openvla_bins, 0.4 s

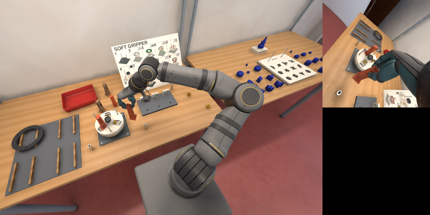R -144 -5 590, 1 60 80, -100 0 1, 14, tips 13 25 104, 18 52 105, 4 51 105. Base. Camera 662, 0 -59 -80

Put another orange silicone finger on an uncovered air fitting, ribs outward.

76 133 126 127 139 141 0 128 128 128 128 128 128 128 128 128 128 128 128
